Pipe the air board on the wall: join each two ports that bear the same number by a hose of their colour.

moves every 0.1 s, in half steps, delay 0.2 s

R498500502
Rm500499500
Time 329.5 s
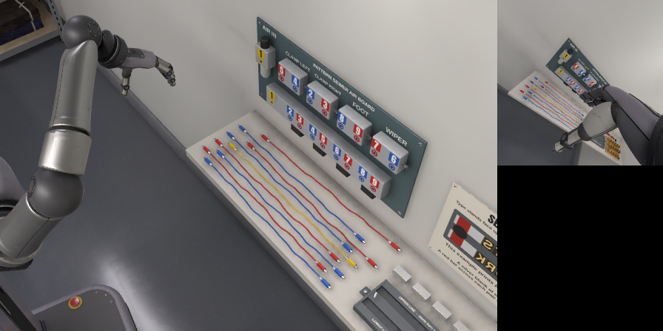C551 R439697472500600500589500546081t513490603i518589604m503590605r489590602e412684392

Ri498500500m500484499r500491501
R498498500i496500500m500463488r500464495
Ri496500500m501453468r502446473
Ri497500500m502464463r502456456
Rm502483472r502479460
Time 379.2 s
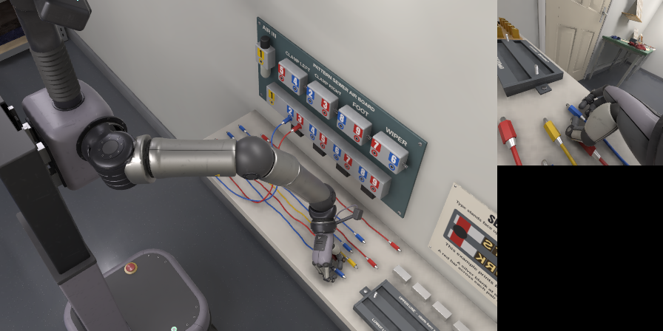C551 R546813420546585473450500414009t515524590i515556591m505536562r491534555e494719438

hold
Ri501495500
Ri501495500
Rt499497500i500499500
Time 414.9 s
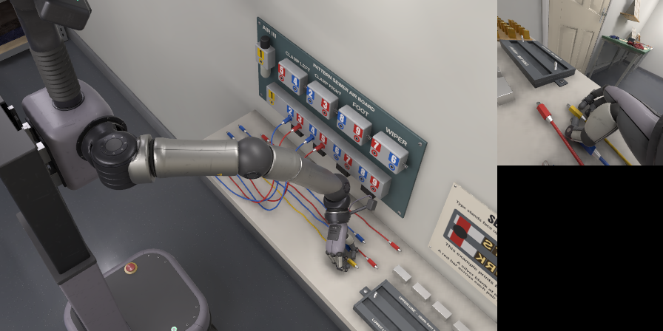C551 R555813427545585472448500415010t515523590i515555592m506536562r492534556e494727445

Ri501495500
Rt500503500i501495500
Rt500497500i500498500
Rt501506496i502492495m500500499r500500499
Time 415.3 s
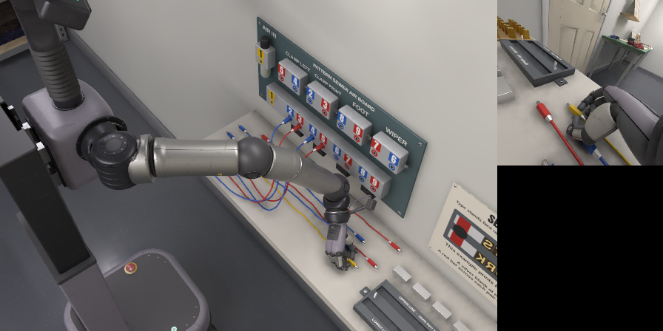C551 R554813427545585472448500415004t514527590i515551592m506536562r492534556e494727445

Rt502514491i503486489m500500497r500500497
Rt501514493i502488492
Rt501509496i501491495m500500497
Rm500500497r500500498
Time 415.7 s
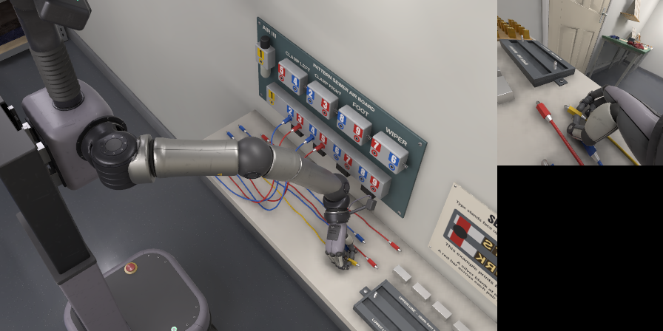C551 R554813427545585472448500415001t515528589i516547591m506536561r492534554e494727445

R498496498r500500498
R498486498t501510495i502490494m500500497r500500498
R498474498t501509496i502491495r500500498
R493460495m500500497r500500498
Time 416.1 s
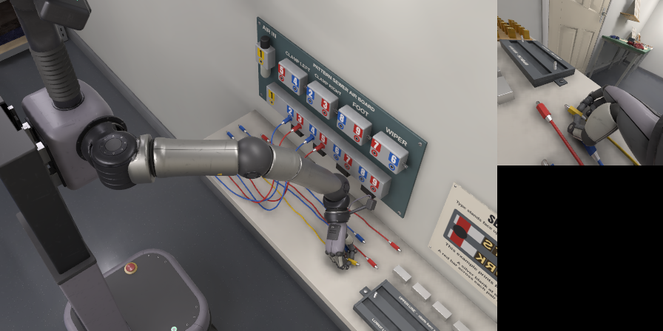C551 R554813427545585472448500415001t514528589i516547591m506536557r492534552e494727445

R486456492r500501498
R486464492m500501498r500501498
R491480495
hold
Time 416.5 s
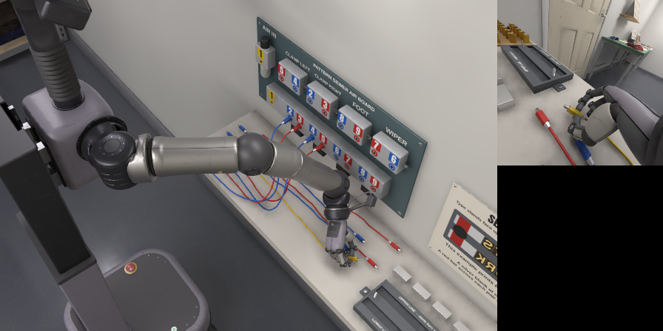C551 R554808427545585472448500415001t514528590i518546591m506536554r492534549e494721443

Rr500501499
hold
hold
R496496499
R485490495503498504500t503510495
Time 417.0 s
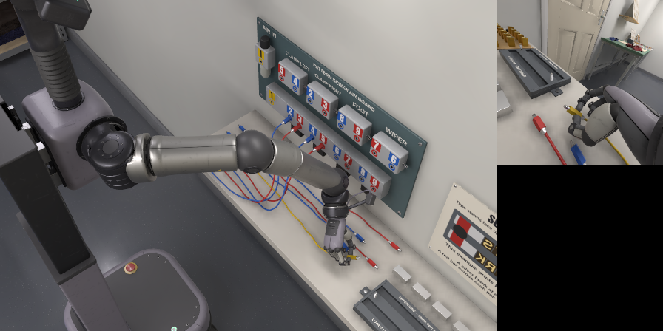C551 R553806426545585472448500415001t514528590i519546591m506537553r492536547e494718442

R471484487506496509500
R454486480509494517500
R443494474512492522500
R438510470515490526500r500501500
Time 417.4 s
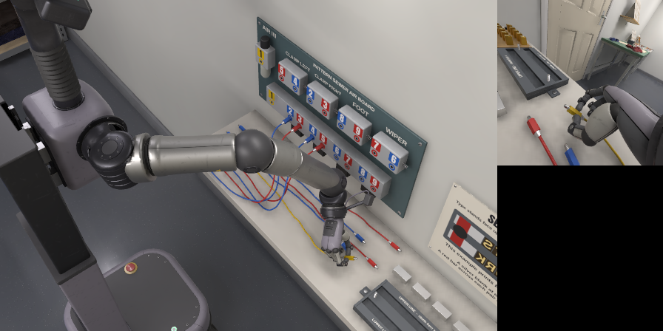C551 R549804424542587475449500414001t514528590i519546591m506537553r492536547e494714438

R440524472515490526500t503512493i499490494
R453534478510492521500t503511494r500501499
R467538486506496513500t503510495i499492496
R481532493
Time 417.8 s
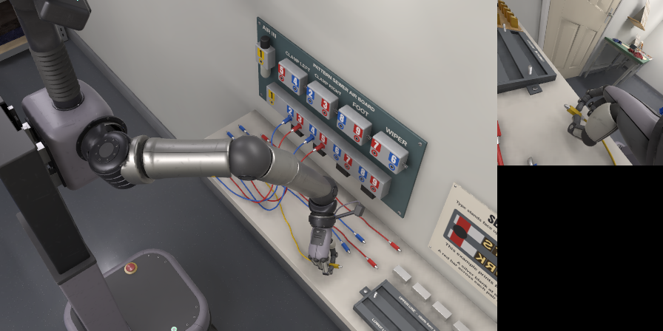C551 R540807420531594484454500411001t514528590i518546591m506537553r492536547e493710430

R489524498t502507497i500493496
R496512501t500502499i500497498
R498506500t499499500i501500500
Rt499497500i501502500
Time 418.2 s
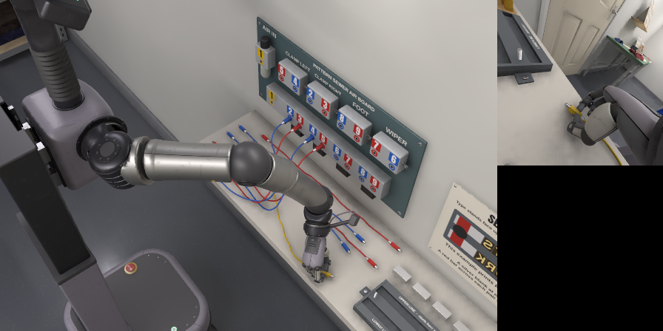C551 R537812419528595486455500411001t516529590i516547592m506537553r491537546e493712429

Rt499496500i501504500
Rt499495501i500505500
Rt499495500i499507500m500499504r500499504
Rt500498500i498506500m500500505r500498506
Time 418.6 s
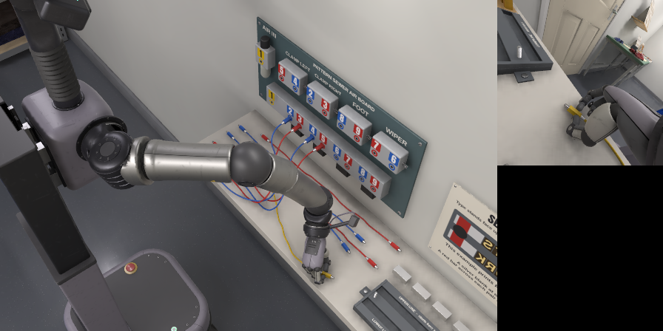C551 R537813419528595486455500411005t515525590i517549591m506537553r491537546e493713429

Ri498504500m500500506r500499505
Rm499500505r500499504
Rm499500504r500499504
Ri499500500m500500503
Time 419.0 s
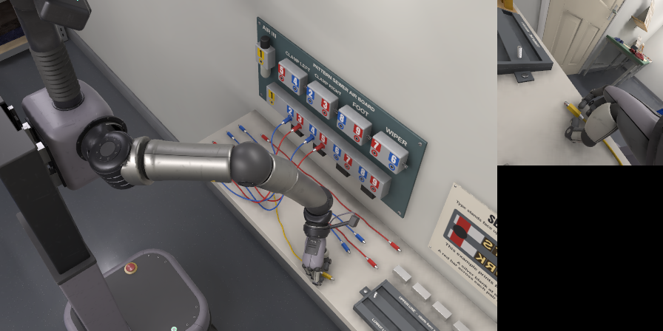C551 R537813419528595486455500411011t514522590i515556591m506537558r492535552e493713429

R498496500m500500502
R498484500
R498472500
R492462503t500500501
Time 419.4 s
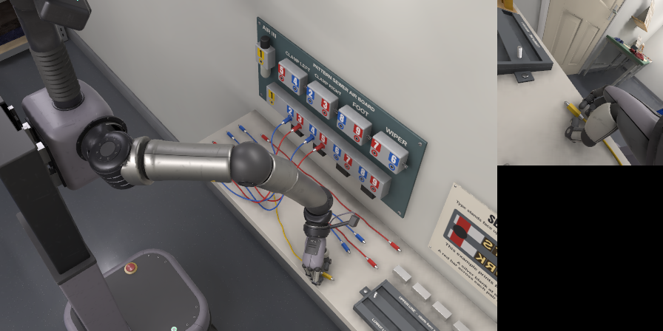C551 R537813419528595486455500411011t514523590i514556591m505537562r492534555e493713429

R487462506
R475468510e493466497
R470476513e494470499
R476484512
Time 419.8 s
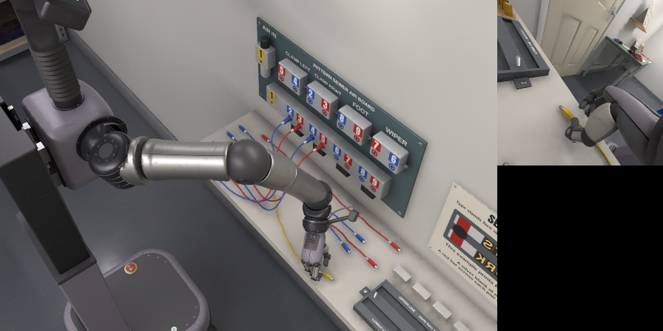C551 R536807419528595486455500411011t514523591i514556591m505537562r492534555e492709427

hold
hold
hold
hold
